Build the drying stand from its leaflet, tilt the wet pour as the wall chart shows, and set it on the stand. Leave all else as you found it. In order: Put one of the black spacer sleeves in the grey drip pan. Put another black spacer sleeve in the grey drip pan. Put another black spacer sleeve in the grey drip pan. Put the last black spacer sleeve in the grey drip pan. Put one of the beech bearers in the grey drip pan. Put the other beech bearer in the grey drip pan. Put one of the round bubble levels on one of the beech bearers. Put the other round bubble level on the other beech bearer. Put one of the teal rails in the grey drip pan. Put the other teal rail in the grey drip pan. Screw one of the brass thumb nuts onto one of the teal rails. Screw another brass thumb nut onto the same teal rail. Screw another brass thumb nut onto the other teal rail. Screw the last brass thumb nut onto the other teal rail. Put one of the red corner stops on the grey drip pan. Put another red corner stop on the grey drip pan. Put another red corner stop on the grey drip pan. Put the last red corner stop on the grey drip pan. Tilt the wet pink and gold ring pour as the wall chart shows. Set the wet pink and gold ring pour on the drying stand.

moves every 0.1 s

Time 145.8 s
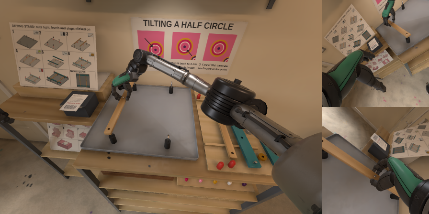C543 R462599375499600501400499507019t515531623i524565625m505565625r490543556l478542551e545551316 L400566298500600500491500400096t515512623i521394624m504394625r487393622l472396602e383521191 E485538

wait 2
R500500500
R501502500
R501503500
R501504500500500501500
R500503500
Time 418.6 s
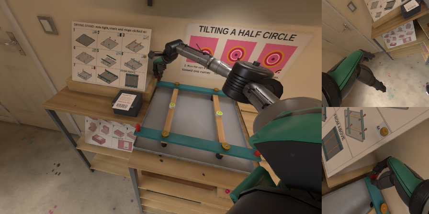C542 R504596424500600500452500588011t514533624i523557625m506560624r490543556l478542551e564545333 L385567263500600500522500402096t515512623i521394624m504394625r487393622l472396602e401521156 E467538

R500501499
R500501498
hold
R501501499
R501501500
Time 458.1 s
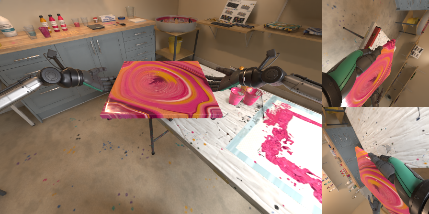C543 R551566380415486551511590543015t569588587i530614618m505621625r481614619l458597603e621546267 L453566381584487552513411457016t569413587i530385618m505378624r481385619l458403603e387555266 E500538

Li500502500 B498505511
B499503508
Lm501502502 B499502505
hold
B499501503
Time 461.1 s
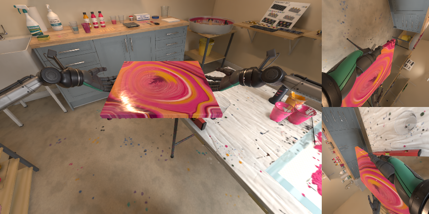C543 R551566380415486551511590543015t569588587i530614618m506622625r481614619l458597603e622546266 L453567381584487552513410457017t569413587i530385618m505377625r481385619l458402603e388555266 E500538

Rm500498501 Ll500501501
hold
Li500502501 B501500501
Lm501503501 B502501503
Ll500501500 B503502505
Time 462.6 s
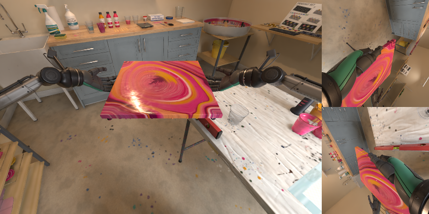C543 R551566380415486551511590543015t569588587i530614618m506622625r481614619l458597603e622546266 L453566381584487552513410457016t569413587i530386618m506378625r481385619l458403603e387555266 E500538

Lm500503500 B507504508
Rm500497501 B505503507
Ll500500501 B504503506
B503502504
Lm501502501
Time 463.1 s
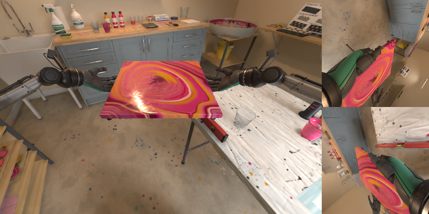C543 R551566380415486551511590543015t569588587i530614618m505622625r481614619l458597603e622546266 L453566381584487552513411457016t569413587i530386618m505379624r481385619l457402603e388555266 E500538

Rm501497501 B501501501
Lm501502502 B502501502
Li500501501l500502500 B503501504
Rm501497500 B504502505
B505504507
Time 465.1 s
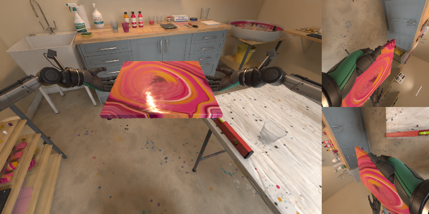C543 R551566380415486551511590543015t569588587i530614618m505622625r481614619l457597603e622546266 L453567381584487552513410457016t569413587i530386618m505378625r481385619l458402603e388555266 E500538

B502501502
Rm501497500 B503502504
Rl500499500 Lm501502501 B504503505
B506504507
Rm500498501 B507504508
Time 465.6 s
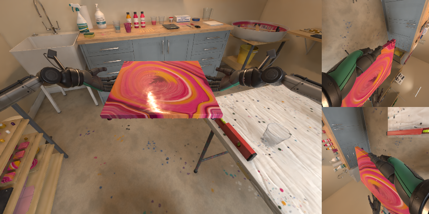C543 R551566380415486551511590543015t569588587i530614618m506621624r481614619l458597603e622546266 L453566381584487552513411457016t569413587i530386618m506378625r481385619l458402603e388555266 E500538

Rl500500501 B508505509
Ll500502500 B508505510
Li500500501 B509505511
B509505511
B509506511
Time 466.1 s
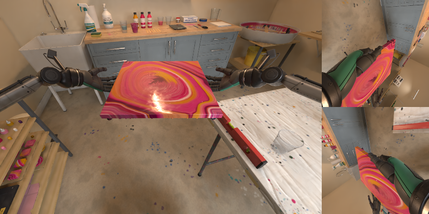C543 R551566380415486551511590543015t569588587i530614618m505622625r481614619l457598603e622546266 L453566381584487552513411457016t569413587i530385618m506378624r481385619l458404603e388555266 E500538

Rl501498500 Li499501501 B508506511
Lm500502502l500499500 B508505510
Rm501498502 B508504509
Li500502500 B507504508
Lm501503501 B505503507
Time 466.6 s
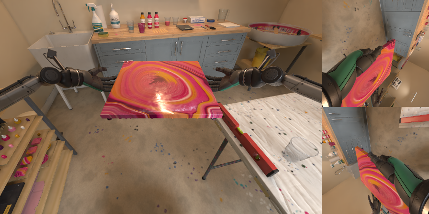C543 R551566380415486551511590543016t569588587i530614618m506623625r481614619l458597603e622546266 L453566381584487552513411457017t569413587i530385618m505377625r481385619l457402603e388555266 E500538

B504502505
Lm501503501 B503502503
Ll500501501
Rm500498501 B500501501
Li499501500 B501501503
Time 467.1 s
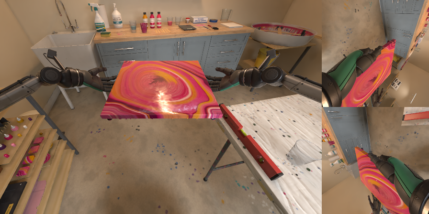C543 R551566380415486551511590543016t569588587i530614618m506622625r481614619l458597603e622546266 L453566381584487552513410457016t569413587i530386618m506378625r481385619l457402603e388555266 E500538

Rm500497500 B503502504
Rl500500501 Ll501502500 B505502505
B506503507
Rl500499501 B507504509
B508505510
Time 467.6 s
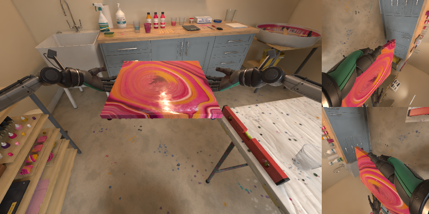C543 R551566380415486551511590543015t569588587i530614618m506621625r481614619l458598603e622546266 L453566381584487552513410457016t569413587i530386618m506378625r481385619l458404603e387555266 E500538

Li500500501 B508505510
Lm500503500 B509506511
Rl500498501 B509506511
Ll500500501 B509505511
B508505511
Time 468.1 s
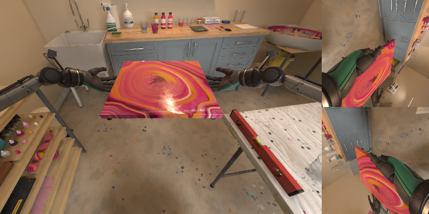C543 R551566380415486551511590543015t569588587i530614618m505621625r481614619l457598603e622546267 L453566381584487552513410457016t569413587i530385618m505378624r481385619l458403603e387555266 E500538

Rm501499501 B508505510
Lm501503502 B507505509
Rl501498500 Li499502500 B507504508
Lm501503502 B505503506
B504502504
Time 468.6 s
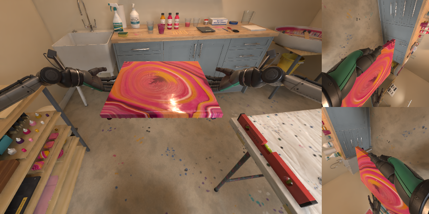C543 R551566380415486551511590543016t569588587i530614618m506622625r481614619l458597603e622546266 L453567381584487552513410457016t569413587i530386618m506378625r481385619l458403603e388555266 E500538

Ll500500499 B502501503
Rm500497501
B501501501
Rl500499500 B502502502
Rl500500501 Li500500501l500501501 B504502504
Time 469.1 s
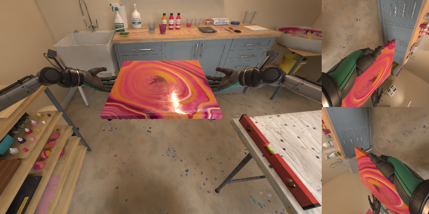C543 R551566380415486551511590543015t569588587i530614618m506621625r481614619l458597603e622546267 L453566381584487552513411457016t569413587i530386618m506378625r481385619l458402602e387555266 E500538

B505503506
Rl500499501 B506504508
B507504509
Lm501502501 B508504510
Li500501500 B508505510
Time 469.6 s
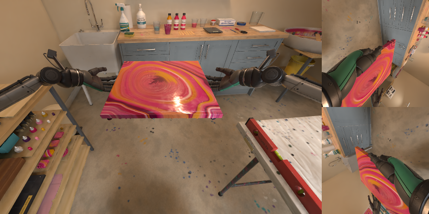C543 R551566380415486551511590543015t569588587i530614618m505622625r481614619l457597603e622546266 L453566381584487552513411457016t569413587i530385618m506378625r481385619l457403603e388555266 E500538

Rm501499501 B509506511
B509506511
Lm500503501 B509506511
B508505511
Rl501499500 B508505510
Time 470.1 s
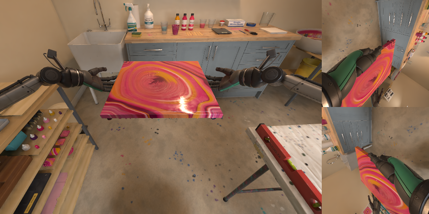C543 R551566380415486551511590543016t569588587i530614618m506622625r481614619l457597603e622546266 L453566381584487552513410457016t569413587i530386618m505378625r481385619l457403603e388555266 E500538

B507504509
Rm500497501 B506504507
B505503506
B504502504
Rl500499500 Lm501503501
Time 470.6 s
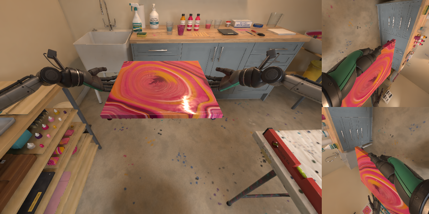C543 R551566380415486551511590543015t569588587i530614618m505622625r481614619l458597603e622546266 L453566381584487552513410457016t569413587i530386618m505378625r481385619l457403603e388555266 E500538

Li499501500 B501501501
B501501502
B502501503
Rl500499501 B504502505
B505503506
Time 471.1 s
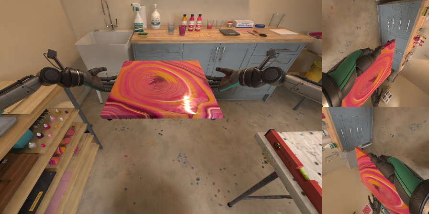C543 R551566380415486551511590543015t569588587i530614618m505622625r481614619l458597602e622546267 L453566381584487552513411457015t569413587i530386618m506379625r481385619l457403603e387555266 E500538

Rl500499501 B506504508
B507505509
Rm501497501l500499501 Lm501502501 B508505510
B509505510
Li500500501 B509505511
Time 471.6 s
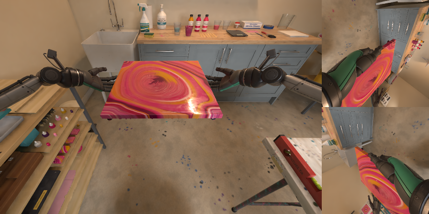C543 R551566380415486551511590543015t569588587i530614618m506621625r481614619l457598603e622546266 L453566381584487552513411457016t569413587i530386618m506378625r481385619l457403603e388555266 E500538

B509506511
B509506511
Rm500498501 Ll501501501 B509505510
Li500501500 B507504510
B506504509
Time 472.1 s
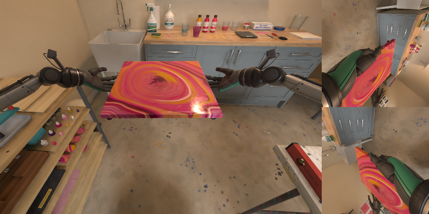C543 R551566380415486551511590543015t569588587i530614618m506622625r481614619l457598603e622546267 L453566381584487552513411457016t569413587i530385618m506378625r481385619l458402603e388555266 E500538

Ll500501500 B506504507
Lm500503501 B505503505
B503502504
Rm501498501
Rl501498500
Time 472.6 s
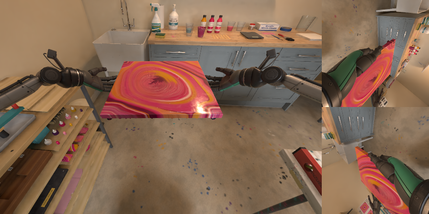C543 R551566380415486551511590543015t569588587i530614618m505622625r481614619l457598603e622546266 L453567381584487552513410457016t569413587i530385618m505378625r481385619l458403603e388555266 E500538

Li499501500 B502501502
B503502504
B505503505
B506503507
B507504508
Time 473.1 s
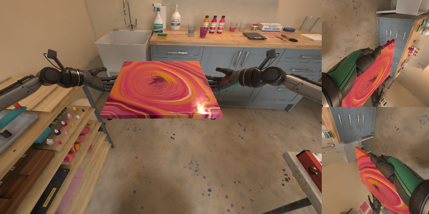C543 R551566380415486551511590543015t569588587i530614618m506622625r481614619l458597603e622546266 L453566381584487552513410457016t569413587i530386618m505378625r481385619l458403603e388555266 E500538

Rl500500501 Lm501502501 B507505509
B508505510
B509505511
B509506511
Li500501501 B509506511
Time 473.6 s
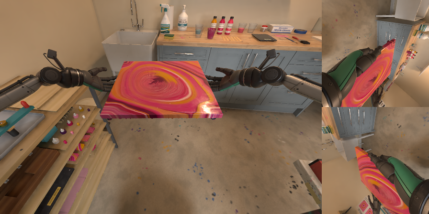C543 R551566380415486551511590543015t569588587i530614618m506622625r481614619l458598603e622546266 L453566381584487552513411457016t569413587i530386618m506378625r481385619l458403603e387555266 E500538

B508505511
Rm500497501 B508504510
Rl500498500 B507504509
B506504507
B504503505
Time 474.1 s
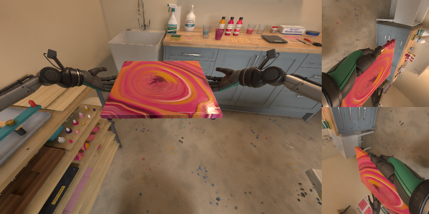C543 R551566380415486551511590543015t569588587i530614618m505622625r481614619l458597603e622546267 L453566381584487552513411457016t569413587i530386618m506378625r481385619l458403603e387555266 E500538

B503502504
hold
Rm500498501 Lm500503502
Rl500500501 B501499500
B503499501
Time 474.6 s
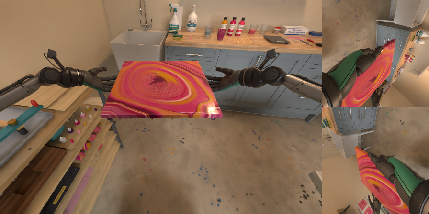C543 R551566380415486551511590543015t569588587i530614618m505622625r481614619l457597603e622546266 L453566381584487552513411457016t569413587i530386618m505378625r481385619l458403603e388555266 E500538

B504499501
Lm501503501 B505500501
B507499502
B508499502
Rm501498500l501498501 B508498502
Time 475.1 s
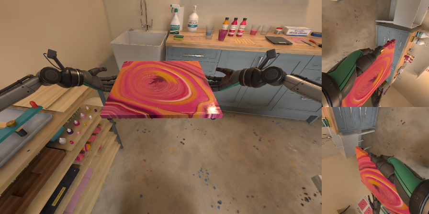C543 R551566380415486551511590543015t569588587i530614618m505622625r481614619l457598603e622546266 L453566381584487552513411457016t569413587i530386618m506378625r481385619l458403603e388555266 E500538

B509498502
Rl501498500 Li499501500 B510498503
Lm500503501l499500500 B510499503
B510498503
Rm500498501 Li500501500 B511498503
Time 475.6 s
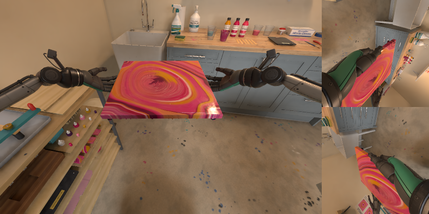C543 R551566380415486551511590543015t569588587i530614618m506622624r481614619l458597603e622546266 L453566381584487552513410457016t569413587i529386618m505378625r481385619l457402603e388555266 E500538

Lm501503500 B511498503
Rl500499501 Ll501501501 B511498503
Rm501498502 B510498503
Lm501502501 B510499503
B509499503
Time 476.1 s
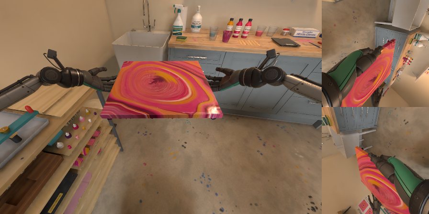C543 R551566380415486551511590543015t569588587i530614618m506622625r481614619l458597603e622546267 L453566381584487552513410457015t569413587i530386618m505379624r481385619l457402603e387555266 E500538

B508498503
Li500500501 B507498502
Ll501502500 B506499501
B505499501
Rm500497500 Lm501502502 B504499501
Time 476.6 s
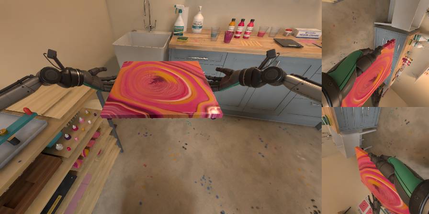C543 R551566380415486551511590543015t569588587i530614618m506622625r481614619l458597603e622546266 L453566381584487552513410457016t569413587i530385618m506378624r481385619l458404603e387555266 E500538

hold
Li499501500
Rm500498501 B501500501
Ll500500501 B502500501
B503500501
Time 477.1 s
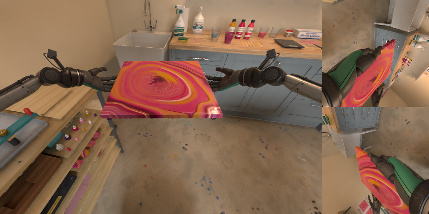C543 R551566380415486551511590543015t569588587i530614618m505622625r481614619l458597603e622546267 L453566381584487552513411457016t569413587i530386618m506377625r481385619l458403603e388555266 E500538

Lm500503501 B504499501
B505499501
Li500501500 B505499502
Ll500501500 B506499502
Rl500499500 B508499502
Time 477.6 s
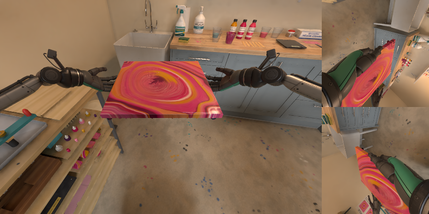C543 R551566380415486551511590543015t569588587i530614618m505622625r481614619l458597603e622546266 L453566381584487552513411457016t569413587i530386618m505378625r481385619l458403603e388555266 E500538

Rl500499500 B509499502
Rl501500500 B509498503
Rl500500501 B510498503
Lm501503500 B511498503
Rm501498502 B511498503
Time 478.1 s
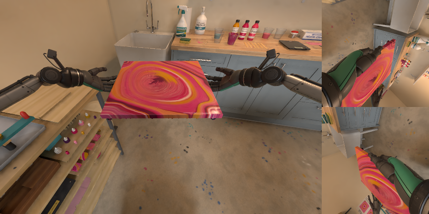C543 R551566380415486551511590543015t569588587i530614618m505622625r481614619l457598603e622546266 L453566381584487552513411457016t569413587i530386618m505378625r481385619l458403603e387555266 E500538

B510498503
Rm501498501l501498500 B510498503
B511498503
Li499500501 B511498503
Lm501502502l500500499 B510499503
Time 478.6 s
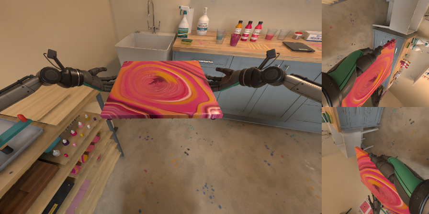C543 R551566380415486551511590543015t569588587i530614618m506622625r481614619l458597603e622546267 L453566381584487552513411457016t569413587i530386618m506379624r481385619l458403603e388555267 E500538

B510499503
B509498503
Ll500500501 B508498502
Rl500499501 Li500501500 B507499502
Ll500501501 B507499502
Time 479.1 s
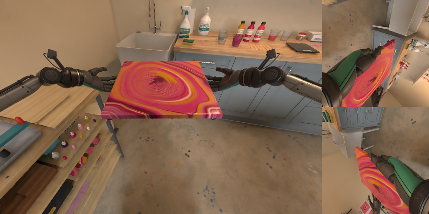C543 R551566380415486551511590543015t569588587i530614618m506622625r481614619l458597603e622546266 L453566381584487552513411457016t569413587i530385618m506377625r481385619l457402602e387555266 E500538

Li500501500m500504501 B506499502
B505499501
B503499501
Ll501501501 B502499501
hold
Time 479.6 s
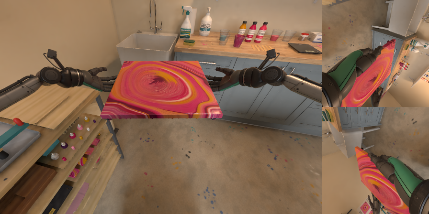C543 R551566380415486551511590543015t569588587i530614618m506622625r481614619l458598603e622546266 L453566381584487552513410457016t569413587i530386618m505378625r481385619l457402603e388555266 E500538

hold
Rm500497500 B501500500
Lm501503502l500502500 B503500500
B504500501
Rm500498501 B504499502
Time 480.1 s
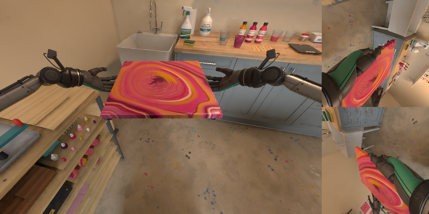C543 R551566380415486551511590543015t569588587i530614618m506621624r481614619l458597603e622546266 L453566381584487552513410457016t569413587i530386618m506378625r481385619l458404603e388555266 E500538

B505499502
Lm501503501 B507499502
Ll500500501 B508499502
B508498502
Rl500498500 B508498502
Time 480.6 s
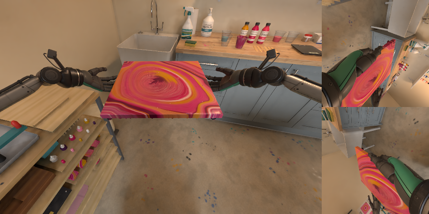C543 R551566380415486551511590543015t569588587i530614618m505622624r481614619l458597603e622546266 L453567381584487552513410457016t569413587i530386618m506378625r481385619l457403603e388555266 E500538

Rm500498502 B509498503
B510499503
Ll501501500 B511499503
Rm501497501 B511498503
Rl500500501 B511498503
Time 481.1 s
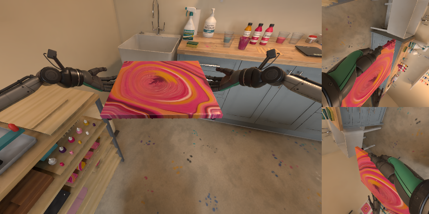C543 R551566380415486551511590543015t569588587i530614618m505622625r481614619l457596603e622546265 L453567381584487552513410457016t569413587i530386618m506378625r481385619l458403603e388555265 E500538

B511498503
B511498503
Rl501499501 B510498503
B510498503
B510498503
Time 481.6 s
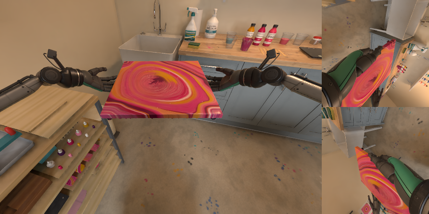C543 R551566380415486551511590543015t569588587i530614618m506622625r481614619l458598603e622546266 L453566381584487552513410457016t569413587i530386618m506378625r481385619l458403603e388555266 E500538

Lm500503501 B510498503
Ll499500500 B509499502
B508499502
Rl500498500 B507499502
B507498502
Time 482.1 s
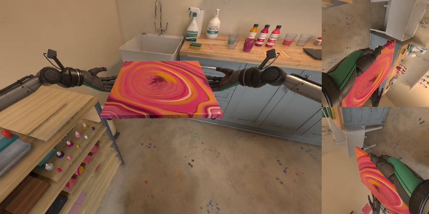C543 R551566380415486551511590543015t569588587i530614618m506622625r481614619l458597603e622546266 L453566381584487552513410457016t569413587i530386618m505378625r481385619l457402603e388555266 E500538

B506499502
Rm500498500 B505499502
Ll501501500 B504499501
Lm501502501
hold
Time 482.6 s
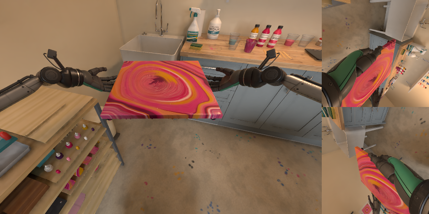C543 R551566380415486551511590543015t569588587i530614618m505622624r481614619l457597603e622546266 L453567381584487552513410457016t569413587i530386618m505378625r481385619l458403603e388555266 E500538

B501500500
hold
Rm500499501 Ll500500501 B502500501
B503500501
Rl501500501 B505499502
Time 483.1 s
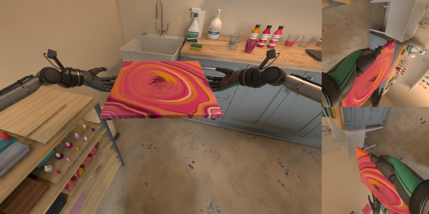C543 R551566380415486551511590543016t569588587i530615618m505622625r481614619l457597603e622546266 L453566381584487552513410457016t569413587i530386618m506378625r481385619l457402603e388555266 E500538

Lm500503501 B505499502
B506499502
Rm501498501 Ll501502500 B507499501
Rl500498500 B508498502
B509498503
